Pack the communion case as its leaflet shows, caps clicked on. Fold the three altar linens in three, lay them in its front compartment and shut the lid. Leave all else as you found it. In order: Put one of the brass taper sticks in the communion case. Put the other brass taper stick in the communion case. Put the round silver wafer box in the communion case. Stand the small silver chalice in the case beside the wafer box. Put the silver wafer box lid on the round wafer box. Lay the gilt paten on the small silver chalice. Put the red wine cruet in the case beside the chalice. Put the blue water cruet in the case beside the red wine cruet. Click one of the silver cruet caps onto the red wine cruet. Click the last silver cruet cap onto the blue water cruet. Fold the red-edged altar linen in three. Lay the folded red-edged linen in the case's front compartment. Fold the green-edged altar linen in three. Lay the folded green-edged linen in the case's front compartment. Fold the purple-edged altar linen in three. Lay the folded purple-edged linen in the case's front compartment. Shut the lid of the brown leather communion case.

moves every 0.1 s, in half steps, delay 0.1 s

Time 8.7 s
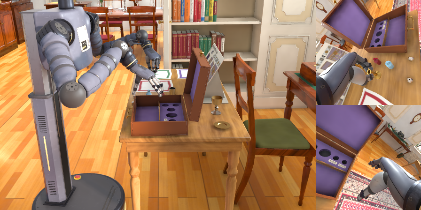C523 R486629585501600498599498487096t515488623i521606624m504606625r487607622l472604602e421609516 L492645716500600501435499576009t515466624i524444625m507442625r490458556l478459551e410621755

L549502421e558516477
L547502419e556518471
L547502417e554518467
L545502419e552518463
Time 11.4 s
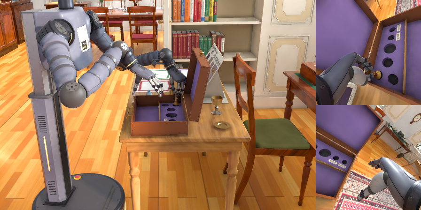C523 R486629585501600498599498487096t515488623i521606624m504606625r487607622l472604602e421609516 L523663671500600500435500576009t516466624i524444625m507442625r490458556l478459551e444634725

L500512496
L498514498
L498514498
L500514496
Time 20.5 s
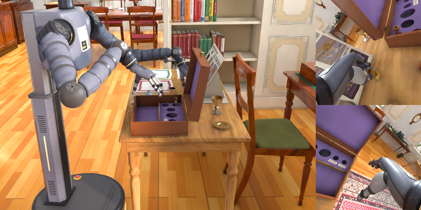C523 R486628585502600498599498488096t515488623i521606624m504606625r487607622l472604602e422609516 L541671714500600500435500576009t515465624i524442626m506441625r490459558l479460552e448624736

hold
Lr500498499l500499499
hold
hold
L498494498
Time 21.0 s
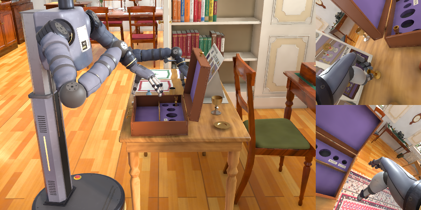C523 R486628585502600498599498488096t515488623i521606624m504606625r487607622l472604602e422609516 L541671714500600500435500576009t515465624i524442625m506441625r490457556l478458551e448624736

L496486498
L496474498
L496462496
L496446496
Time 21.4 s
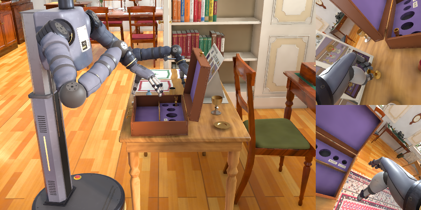C523 R486628585502600498599498488096t515488623i521606624m504606625r487607622l472604602e422609516 L540665714500600500435500576009t515465624i524442625m506441625r490457556l478458551e448622737

L496434496
L492430492
L484436484
L474452470
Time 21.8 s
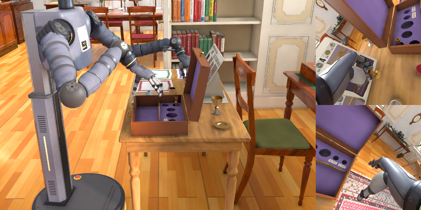C523 R486628585502600498599498488096t515488623i521606624m504606625r487607622l472604602e422609516 L539651713501600500435500576009t515465624i524442625m506441625r490457556l478458551e449619741

L461470456
L453488445
L447498437e464520506
L445502433
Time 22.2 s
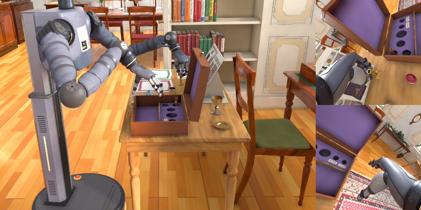C523 R486628585502600498599498488096t515488623i521606624m504606625r487607622l472604602e421609516 L529646702501600500435500576009t515465624i524442625m506441625r490457556l478458551e444622742

L445502431
L449502429
L453502427
L457502425
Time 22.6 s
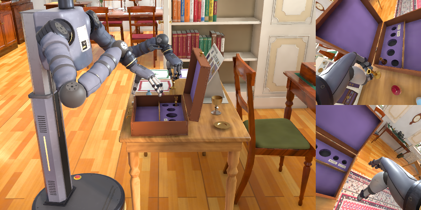C523 R486628585502600498599498488096t515488623i521606624m504606625r487607622l472604602e421609516 L518646687501600500435500576009t515465624i524442625m506441625r490457556l478458551e440626739

L459506425
L465514432
L471526442
L482542462
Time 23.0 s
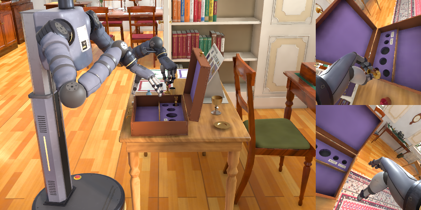C523 R486628585502600498599498488096t515488623i521606624m504606625r487607622l472604602e421609516 L510649673500600500435500576009t515465624i524442625m506441625r490457556l478458551e439631734

L490554480
L496554492
L498546496e466508514
L500532498
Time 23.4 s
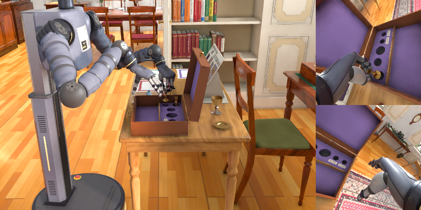C523 R486628585502600498599498488096t515488623i521606624m504606625r487607622l472604602e422609516 L509660671500600500435500576009t515465624i524442625m506441625r490457556l478458551e435635732

L500520496
L500510496
hold
hold
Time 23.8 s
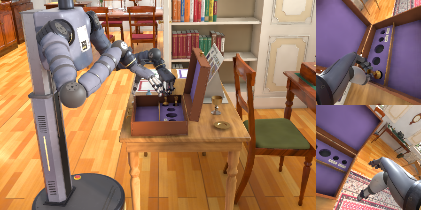C523 R486628585502600498599498488096t515488623i521606624m504606625r487607622l472604602e422609516 L509662671500600500435500576009t515465624i524442625m506441625r490457556l478458551e434635731

hold
hold
Lt503483494
L500504496
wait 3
L498502494
hold
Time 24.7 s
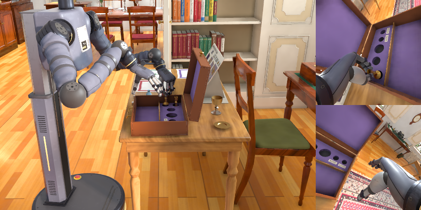C523 R486628585502600498599498488096t515488623i521606624m504606625r487607622l472604602e422609516 L509662671500600500435500576009t515465624i524442625m506441625r490457556l478458551e434635731

L498504494
L496506494
L496510494
L496512496
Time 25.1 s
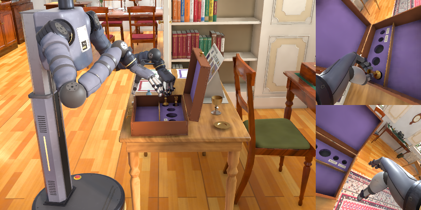C523 R486628585502600498599498488096t515488623i521606624m504606625r487607622l472604602e422609516 L508663671500600500435500576009t515465624i524442625m506441625r490457556l478458551e433636731

L498514496
L500514496
L498514496
L498514498
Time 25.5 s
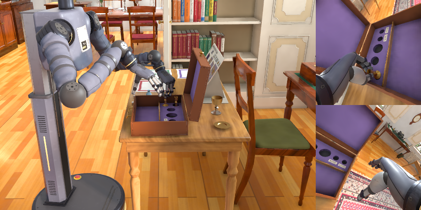C523 R486628585502600498599498488096t515488623i521606624m504606625r487607622l472604602e422609516 L508665670500600500435500576009t515465624i524442625m506441625r490457556l478458551e432636731

L500514498
L500514496
L500514496
L498512496
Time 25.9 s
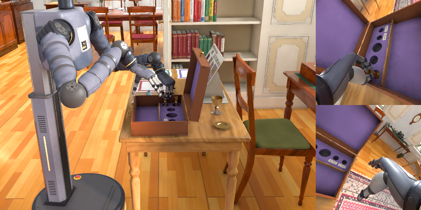C523 R486628585502600498599498488096t515488623i521606624m504606625r487607622l472604602e422609516 L508668670500600500435500576009t515465624i524442625m506442625r490457556l478458551e431637731

L498510496
L498514496
R500502494500500500500 L500498496
Lm500506498
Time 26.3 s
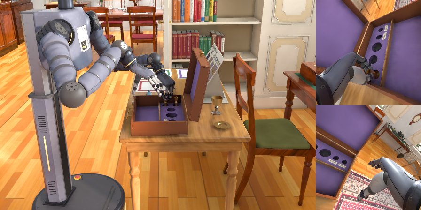C523 R486628585502600498599498488096t515488623i521606624m504606625r487607622l472604602e422609516 L508669670501600500435500576009t515465624i524442625m506442625r490457556l478458551e431637731

hold
hold
hold
hold
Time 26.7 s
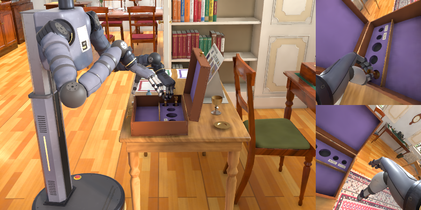C523 R486628585502600498599498488096t515488623i521606624m504606625r487607622l472604602e422609516 L508668670500600500435500576009t515465624i524442625m506441625r490457556l478458551e432637731

L498502496500502500500t501490497i499506498m500504498
Lt500499500i500501500m500501500
R500506496 Lt500501500i500499500m500499500
Lt500502500i500497500m500497500
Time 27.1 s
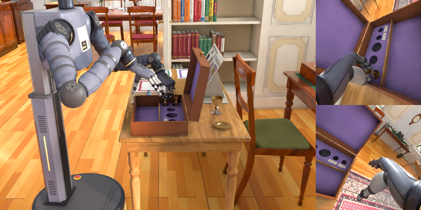C523 R486628585502600498599498488096t515488623i521606624m504606625r487607622l472604602e422609516 L508668670500600500435500576011t515467625i524441626m506441626r490457556l478458551e431637731

Lt500503500i500496500m500496500
L500504498t500505500i500494500m500494500r500501502l500501501
Lr500502504l500502504
Lr500503505l501503504
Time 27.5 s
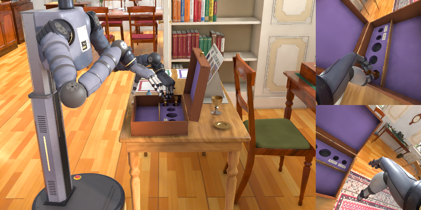C523 R486628585502600498599498488096t515488623i521606624m504606625r487607622l472604602e422609516 L508668670500600500435500576021t515471625i524436626m506435625r490458557l478459551e431637731

L500502496t500503500i499497500m500498500r500501506l501501505
L498496496t500510500i499490500m500490500
L498488496t500518500i500482500m500482500r500500504l500500503
L500474496t500516500i500484500m500484500
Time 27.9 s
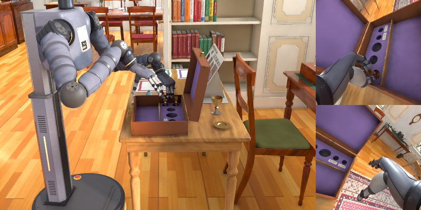C523 R486628585502600498599498488096t515488623i521606624m504606625r487607622l472604602e422609516 L508667670500600500435500576036t515478625i523428626m506428626r490459563l479460557e432636731

L500462498r500500502l500500502
L500452502500498502500r500500501
L502450512500494502500
L506462534500488500500
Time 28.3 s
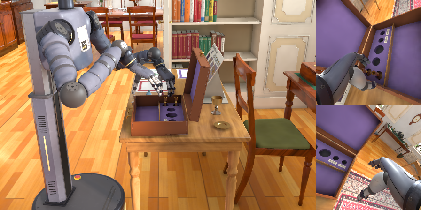C523 R486628585502600498599498488096t515488623i521606624m504606625r487607622l472604602e422609516 L508658671500600500434500575061t515491625i524415626m506415625r490460566l478461559e435634733

L511478556500484500500
L513492572500480502500
L515500582500478502500
L515502584500478500500
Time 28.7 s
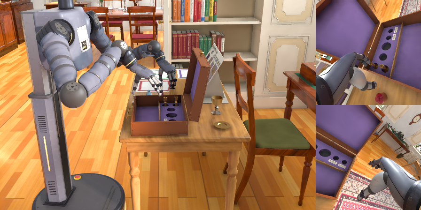C523 R486628585502600498599498488096t515488623i521606624m504606625r487607622l472604602e422609516 L511653685500600499425500566062t515492625i524415626m506415625r490460566l478460559e431630741

L517502582502478500500e459480543
L517502582502478500500e462482536
L515504582502476500500
L515502584502476500500
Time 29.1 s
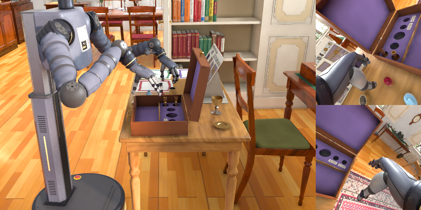C523 R486628585502600498599498488096t515488623i521606624m504606625r487607622l472604602e422609516 L515653705500600500415500552062t515492625i524415626m506415625r490460566l478460559e426627747

L515502582500478502500
L515502582500478502500
L517504580502478500500
L515516568502480500500
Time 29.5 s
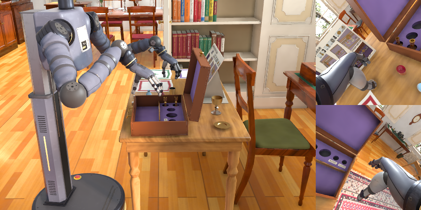C523 R486628585502600498599498488096t515488623i521606624m504606625r487607622l472604602e422609516 L518653724500600499407500536062t515492625i524415626m506415625r490460566l478460559e422623752

L511530552502484500500
L504548530
L502560510500496500500
L500558500
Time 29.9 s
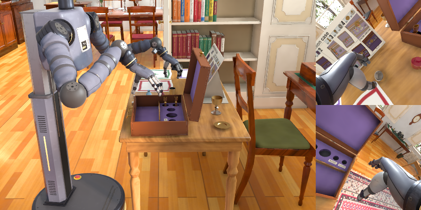C523 R486628585502600498599498488096t515488623i521606624m504606625r487607622l472604602e422609516 L520661734500600500404500527062t515492625i524415626m506415625r490460566l478460559e420625751

L498550496
L498534496
L500520494
hold
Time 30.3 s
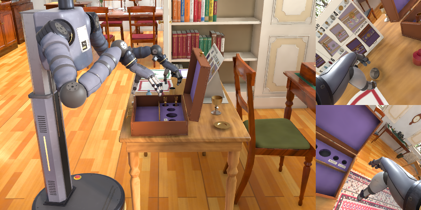C523 R486628585502600498599498488096t515488623i521606624m504606625r487607622l472604602e422609516 L520670735500600499403500526062t515492625i524415626m506415625r490460566l478460559e419627749

hold
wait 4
L498500496
hold
hold
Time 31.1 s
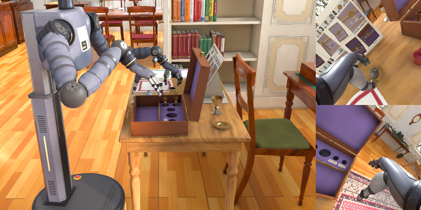C523 R486628585502600498599498488096t515488623i521606624m504606625r487607622l472604602e422609516 L520670735500600499403500526062t515492625i524415626m506415625r490460566l478460559e419627749

hold
L500504496t500498500m500501500
L500506496t501492500i500503500m500504500r500500499l501500499
L500508496t500498500i500501500m500501500r500500501l501500500
L500512494t500492499i500504499m500504499r500500499l500500499
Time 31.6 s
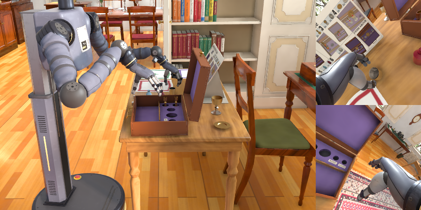C523 R486628585502600498599498488096t515488623i521606624m504606625r487607622l472604602e422609516 L521671735500600499403500526055t515487625i524416626m506417626r490460566l479460559e419628748

L500516494t500502500i500501500m500501500r500500501l500500501
L500520496
L500522496m500499500
L500522494
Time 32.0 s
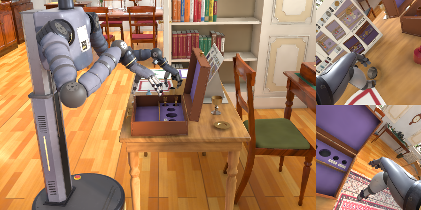C523 R486628585502600498599498488096t515488623i521606624m504606625r487607622l472604602e422609516 L521675735500600499403500526056t515488625i524417626m506418625r490460566l479461560e419629747

L500518496
L498514496
L498508496
L498506496
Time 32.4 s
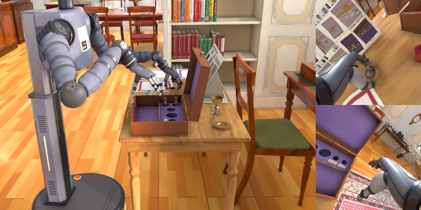C523 R486628585502600498599498488096t515488623i521606624m504606625r487607622l472604602e422609516 L521678735500600499403500526056t515489625i524417626m506418625r490460566l479461560e418630746

hold
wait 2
Lt500495500i500505500m500505500
hold
Lt500495500i500505500m500505500
